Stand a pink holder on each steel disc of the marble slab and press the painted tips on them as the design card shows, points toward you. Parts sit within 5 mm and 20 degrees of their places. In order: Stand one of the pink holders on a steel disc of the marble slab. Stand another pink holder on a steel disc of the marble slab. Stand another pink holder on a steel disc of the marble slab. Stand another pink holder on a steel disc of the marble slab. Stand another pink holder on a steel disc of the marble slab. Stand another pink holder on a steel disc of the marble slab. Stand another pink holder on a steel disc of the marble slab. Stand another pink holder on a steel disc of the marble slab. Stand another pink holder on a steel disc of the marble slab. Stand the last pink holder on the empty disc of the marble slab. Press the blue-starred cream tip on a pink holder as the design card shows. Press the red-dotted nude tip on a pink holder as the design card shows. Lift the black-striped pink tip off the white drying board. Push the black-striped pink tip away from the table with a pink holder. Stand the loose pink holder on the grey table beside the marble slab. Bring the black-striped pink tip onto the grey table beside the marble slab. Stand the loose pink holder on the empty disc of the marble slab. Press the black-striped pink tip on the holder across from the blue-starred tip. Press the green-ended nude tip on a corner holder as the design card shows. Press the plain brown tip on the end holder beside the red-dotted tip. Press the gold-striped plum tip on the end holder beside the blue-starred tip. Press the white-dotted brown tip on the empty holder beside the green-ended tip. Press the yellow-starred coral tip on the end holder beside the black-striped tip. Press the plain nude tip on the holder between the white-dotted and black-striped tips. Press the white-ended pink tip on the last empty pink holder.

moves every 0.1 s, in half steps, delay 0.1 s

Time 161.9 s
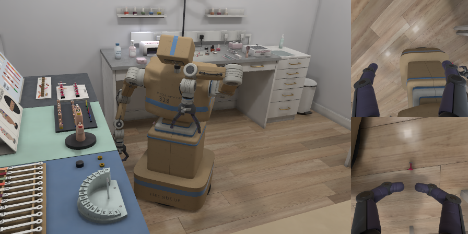C525 R412822730500600500402500481018t500482630i500517631e420699752 L522682605500600500404500528126t500575646i500426647e574606607

R501552502e526556489 L500554500e499552484
R500544500e520550491 L500546500e500548487
R500540500e517544494 L503540501e501544489
R499538498e515544495 L503536501e501542489
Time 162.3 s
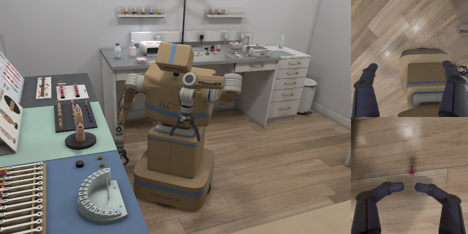C525 R412833730501600501402501481018t500482630i500517631e425710750 L522693605501600501404500528126t500575646i500426647e574616604

R499538498e517544494 L503536503e501542489
R499532496e519540500 L501528502e500536494
R500518494499500503500e520528504 L501512502498500501500e501524497
R500504494e514512504
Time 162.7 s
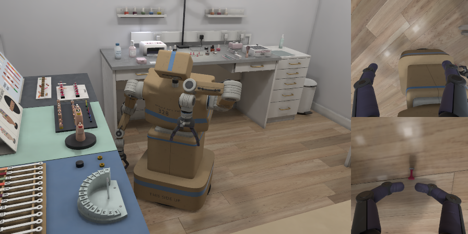C525 R412841730500600501402501481018t500482630i500517631e428719749 L522700605500600501404500527126t500575646i500426647e574624602

R499498498498500501500e506502498
hold
hold
L503500501
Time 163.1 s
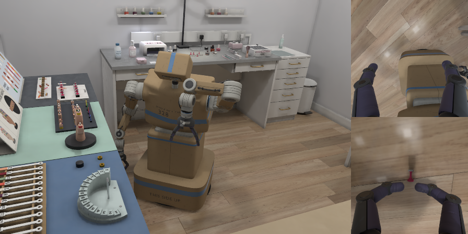C525 R412841729500600500402500481018t500482630i500517631e430721749 L522700605500600500404500528126t500575646i500426647e574625603

hold
R499504498507500502500
R499512492516498503500
R501524489523498505500
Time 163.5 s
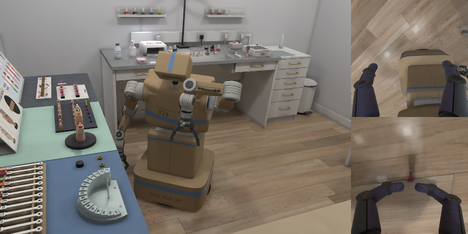C525 R412842729499600503402500481018t500482630i500517631e430721749 L522700605500600500404500528126t500575646i500426647e574625603

R501532491525498504500
R501532491518498504500
R499526496
R500518500
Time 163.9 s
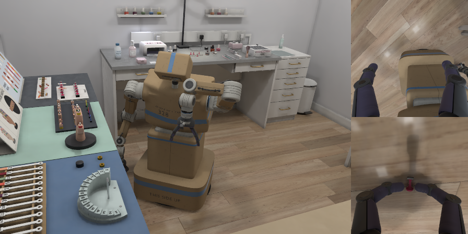C525 R412848727497598517402500480018t500482630i500517631e430728740 L522700605500600500404500528126t500575646i500426647e575625603

R500510500t500502500i500497500
Rt500505500i500495500
hold
Rt500504500i500495500
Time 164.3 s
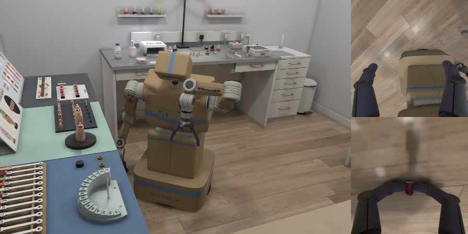C525 R411850727496598517402500480012t500485630i500515631e429730736 L522700605500600500404500528126t500575646i500426647e574625603

Rt500503500i500495500
Rt500503500i500495500
Rt500503500i500495500
Rt500503500i500495500
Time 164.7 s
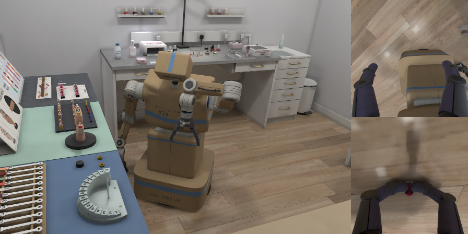C525 R412850727496598517402500480003t500489630i500509630e429730736 L522700605500600500404500528126t500575646i500426647e574625603

Rt500504500i500500501
Rt500500499i500498498
R500500500t500501498i500495497
hold
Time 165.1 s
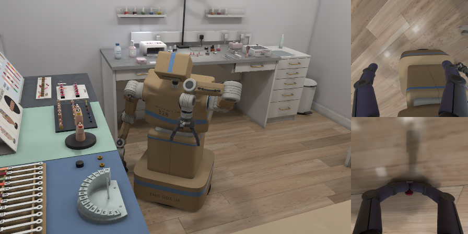C525 R412850727496598517402500480001t500491630i500508631e429730736 L522700605500600500404500528126t500575646i500426647e574625603

Rt500502499
R500496500
R500492500i500497499
R500486500t500501500i500498500
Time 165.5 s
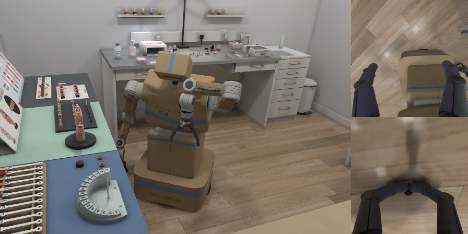C525 R412850727496598517402500480000t500490629i500507630e429730736 L522700605500600500404500528126t500575646i500426647e574625603

R500480500
R500476500t500502499i500498499
R500474500
R501478502
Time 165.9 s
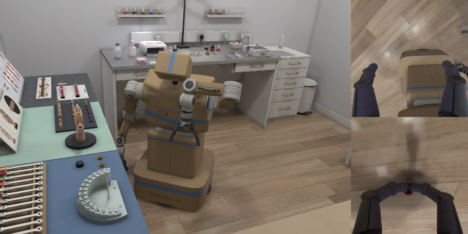C525 R412846727496598517402500480000t500490630i500507631e430728740 L522700605500600500404500528126t500575646i500426647e574625603

hold
hold
hold
hold
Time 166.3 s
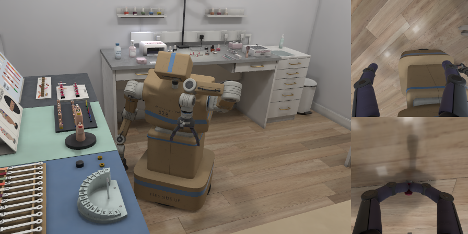C525 R412845727496598517402500480000t500490630i500507630e430726742 L522700605500600500404500528126t500575646i500426647e574625603

hold
R497498499
hold
hold
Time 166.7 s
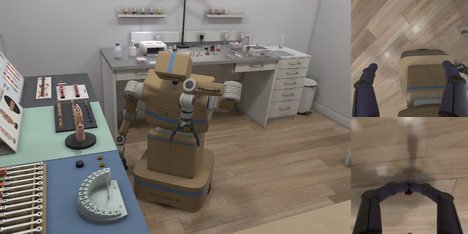C525 R411845727496598517402500480000t500490630i500507630e430726742 L522700605500600500404500528126t500575646i500426647e574625603

hold
hold
hold
R500494500 L501496502
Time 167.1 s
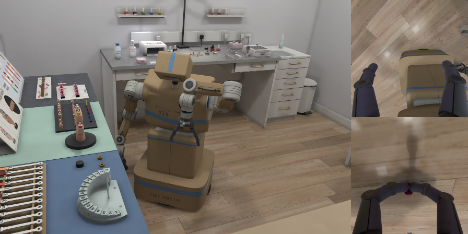C525 R411845727496598517402500480000t500490630i500507630e430726742 L522700605500600500404500528126t500575646i500426647e574625603

R499488498e504494501 L501488502e501492502
R499480496498500501500e508486499 L503476501498500501500e502480506
R499470498e510476499 L503466501e501470508
R499460498e511468501 L503460501e501462508
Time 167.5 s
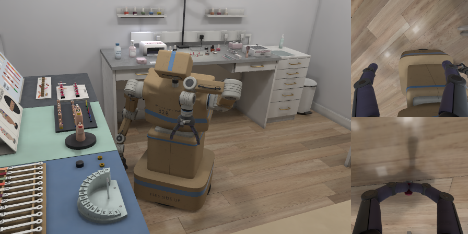C525 R411842726496599517402500479000t500490630i500507630e431725742 L522696605500600499404500528126t500575646i500426647e575623603

R500454500e511464502 L501454502e499458511
R499446498e511460509 L501446502e500454513
R501446497e511458509 L501446502e500454513
R502450499e509460508 L501448502e499454511
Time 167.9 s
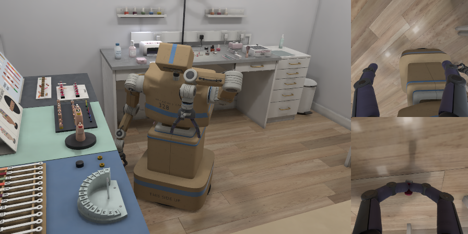C525 R411831726496599516402500479000t500490630i500507630e433717744 L522686605500600499404500528126t500575646i500426647e575614606

R500458500e507464502 L503458501e499460509
R500456500e507464502 L502456499498500501500e501460508
R500458500e504464501 L500460500e500462506
R500458500e505462503 L501458502e499460509
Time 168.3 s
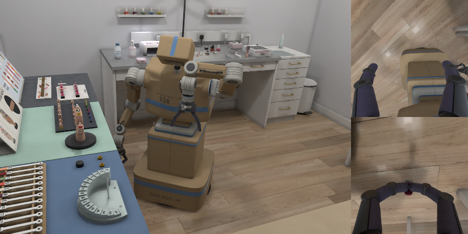C525 R411822726496599517402500479000t500490630i500507630e435709745 L522677605500600499404500528126t500575646i500426647e575604608

R501458502e505464503 L503458501e499460509
R501458502e506464500 L503458501e498462507
R500456500e506462500 L501456502e498460507
R500456500e504462501 L501456502e498458507
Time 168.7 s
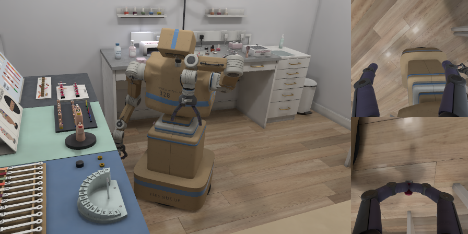C525 R411814726496599517402500480000t500490630i500507630e436701745 L522668605500600499404500528126t500575646i500426647e575596610

R501458502e505462503 L503458501e498460507
R501458502e504462501 L503458501e498460507
R501456502e504462501 L503458501e498460507
R501456502e504462501 L501458502e498460507
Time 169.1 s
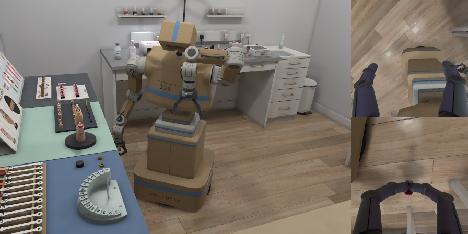C525 R411805726496599517402500480000t500490630i500507630e438693746 L522659605500600499404500528126t500575646i500426647e574587612

R503456501e506462500 L501456502e498460507
R503456501e507462502 L503456501e498460507
R501456502e504464501 L503460501e497462505
R498456501e504462499 L503460501e497462505
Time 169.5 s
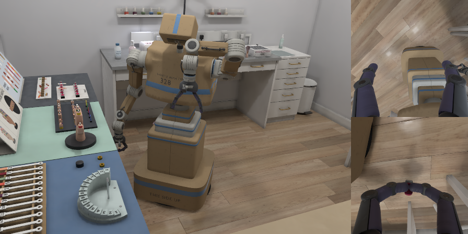C525 R411796726496599517402500480000t500490630i500507630e439684746 L522650605500600499404500528126t500575646i500426647e574578614

R501458502e506462498 L501458502502500499500e496460506
R501456502e506462500 L500456500e496460506
R501458504e506462498 L502458499e497460505
R501466504e503466491 L503470501e501466502
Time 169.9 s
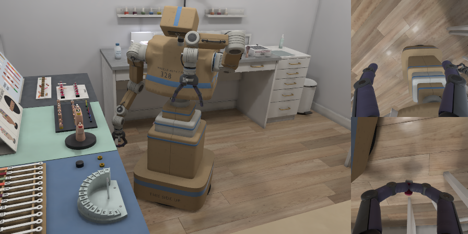C525 R411787727496599517402500479000t500490630i500507630e440676746 L522642605500600500404500528126t500575646i500426647e573569615

R503476501502500499500e502474489 L503478501e500474500
R503488501e504490492
R501494502e506498498
hold
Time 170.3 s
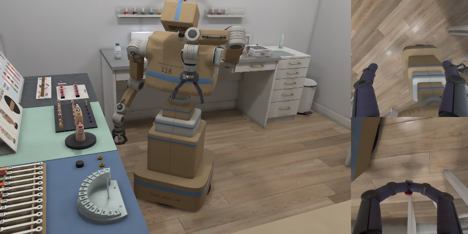C525 R411784727497598518402500480000t500490630i500507630e441671745 L522639605501600500404500528126t500575646i500426647e573564615

hold
hold
L501496502
B499501501
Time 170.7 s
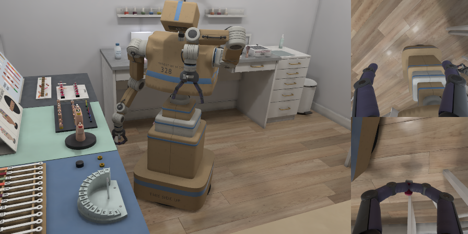C525 R411783727497598518402500480000t500490630i500507630e441671745 L522639605500600500404500528126t500575646i500426647e573564615

B495503509
B489506523
B481509539
B474512552
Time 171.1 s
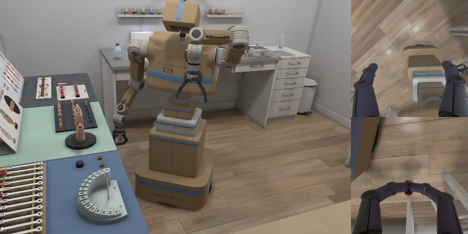C525 R413784725496598517403500475000t500490630i500507630e442671744 L529639608501600500403501523126t500575646i500426647e578564619

B469515562
B465516569
B464516572
B465516571
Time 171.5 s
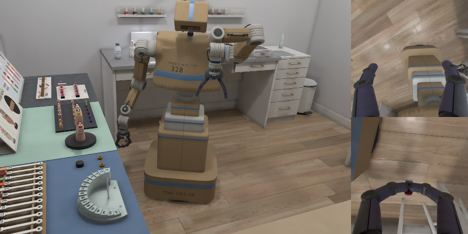C525 R421783717493598516409500458000t500490630i500507630e445671742 L557639624500600500400500505126t500575646i500426647e601564642

B467516566
B472514555
B477511545
B485508531
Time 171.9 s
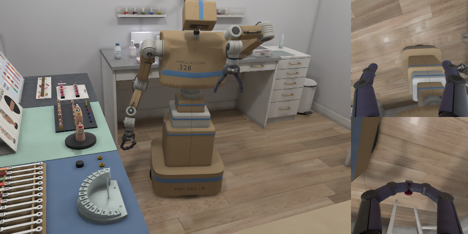C525 R430783711490598515419500442000t500490630i500507630e450671739 L580639644500600500401500486126t500575646i500426647e622564671

Rt500501500i500497498 B493504514
hold
hold
hold
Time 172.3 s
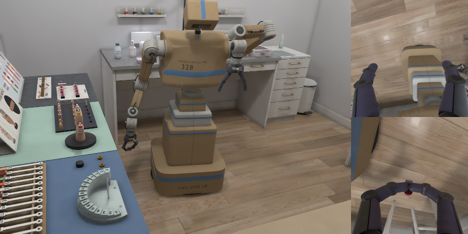C525 R432783710489598514421500439000t500490630i500506630e451671739 L585639648500600500402500482126t500575646i500426647e626564681

Rt500502499
hold
hold
R513492494497488491500
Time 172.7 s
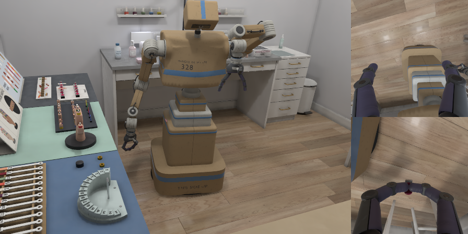C525 R432783710489598514421500439000t500491630i500506630e451671739 L585639649500600500402500483126t500575646i500426647e626564681

R527484485492474482500
R533478480489466474500
R539476478489460468500
R540472480491458467500i500496498
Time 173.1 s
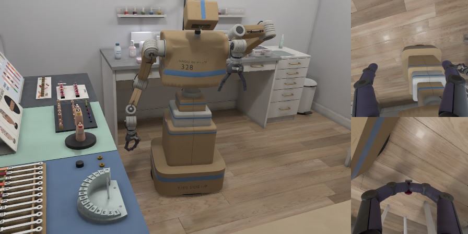C525 R437780706501600508435506424000t500491630i500506630e449669741 L585639649500600500402500483126t500575646i500426647e626564681

R542468486491458467500t500503498
R540466488491460467500
R540464493491460467500i500495497
R539460497490460465500
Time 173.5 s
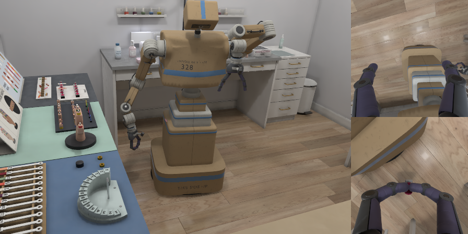C525 R447774703522597504463512408000t500491630i500506630e445668740 L585639649500600500402500483126t500575646i500426647e626564681

R539458504491460467500
R536454507491460467500t500504498
R533452510491460467500
R532450513491460467500e458488474
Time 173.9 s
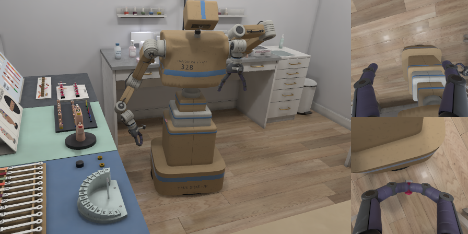C525 R455765703542590507495510401000t500491630i500506630e439667738 L584639648500600500402500483126t500575646i500426647e626564681

R529450516494462468500e448482471
R527448518495464468500e446480465
R530446520497468465500e451480462
R535444516502476463500e461484454
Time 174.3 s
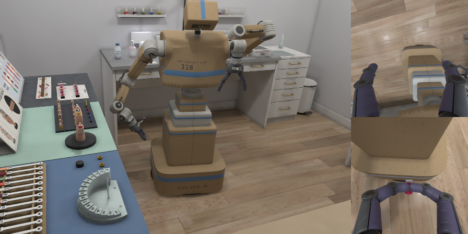C525 R462755707558580516523503403000t500491630i500506630e429663733 L584639648500600500402500483126t500575646i500426647e626564681

R538444513509484463500e469490447
R540442512513488462500e476494443
R539440510514490461500e480494441
R534438507515492463500e479492437
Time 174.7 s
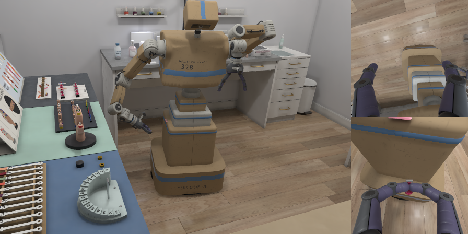C525 R471743710575560528535500406000t500491630i500507630e422660724 L584639648500600500402500483126t500575646i500426647e626564681

R530438507515494463500e482488434
R527434506515494463500e485488431
R525434506515492463500e494492432
R535442511517492463500e511504433
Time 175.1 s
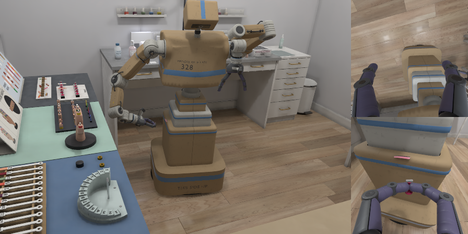C525 R477729711586536538540500408000t500491630i500507630e418658712 L584639648500600500402500483126t500575646i500426647e626564681

R547456516516494465500e530516437
R547468516514494472500t500502499i500495497e541520446
R539476514511494477500t500501499i500497498e540520457
R522486509e527514474
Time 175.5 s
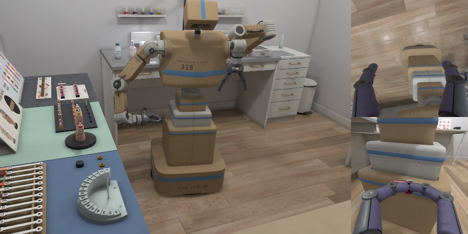C525 R486720714589511544544500410000t500491630i500507630e422660700 L585638648500600500402500483126t500575646i500426647e626564681

Re511506490
hold
hold
hold
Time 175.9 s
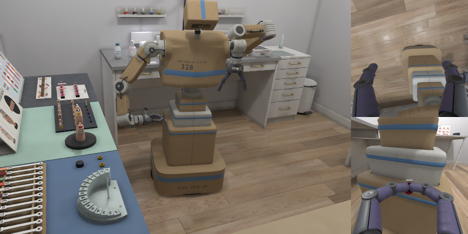C525 R488719714589507545545500411000t500491629i500507630e425661697 L584638649500600500402500483126t500575646i500426647e626564681

hold
R503496503
hold
R501498502500500500500
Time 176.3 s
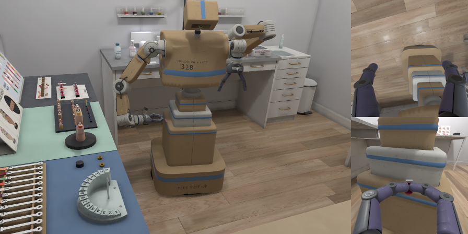C525 R488719715589507545545500411000t500491629i500507630e425661697 L584639648500600500402500483126t500575646i500426647e626564681

hold
hold
hold
R512498504500502500500
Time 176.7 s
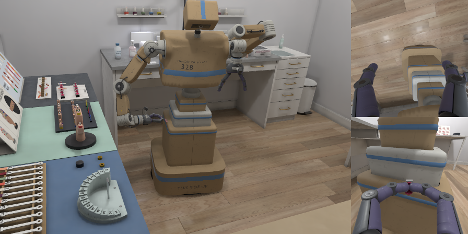C525 R488719715589507545545500411000t500491629i500507630e425662697 L584639648500600500402500483126t500575646i500426647e626564681

R522498508
R524500509500502500500e498502511
R524500509501502497500e500500506
R527504510501504497500e502504506
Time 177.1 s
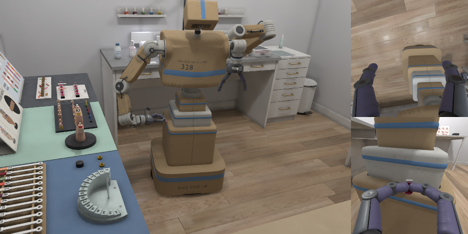C525 R492720716590507544544500410000t500491629i500507630e425662699 L585638649500600500402500483126t500575646i500426647e626564681

R528508509e504506507
R524508509500502500500e506506504
R519506506500502500500e507504502
R512502504
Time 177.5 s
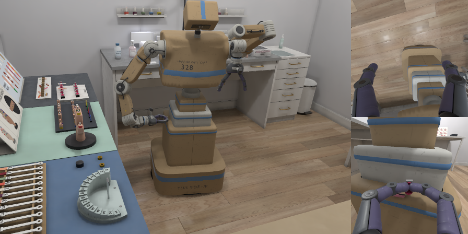C525 R497721717590505543543500410000t500491629i500507630e426663700 L585639649500600500402500483126t500575646i500426647e626564681

hold
hold
hold
hold
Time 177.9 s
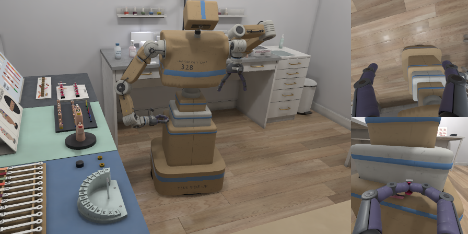C525 R498722718591505542542500409000t500491629i500507630e427664700 L584639648500600500402500483126t500575646i500426647e626564681

hold
R504502499
R504508494
R504510494
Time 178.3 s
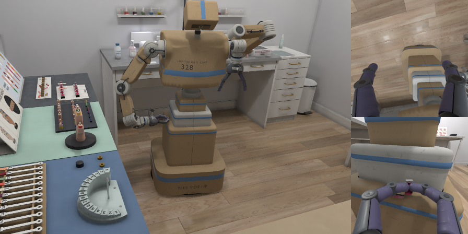C525 R498722717591505542542500409000t500491629i500507630e427664700 L584638649500600500402500483126t500575646i500426647e626564681

R502508499
R501506502
R501504502
hold
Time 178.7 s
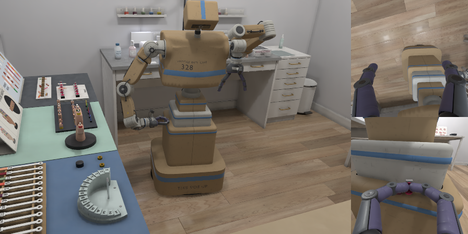C525 R499724717591505542542500409000t500491629i500507630e430665698 L584639648500600500402500483126t500575646i500426647e626564681

R503500501
hold
hold
hold
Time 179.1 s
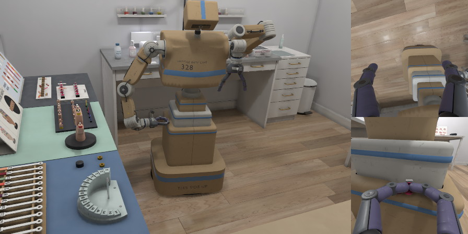C525 R499725717591505542542500409000t500491629i500507630e431665697 L585639648500600500402500483126t500575646i500426647e626564681

hold
hold
hold
hold
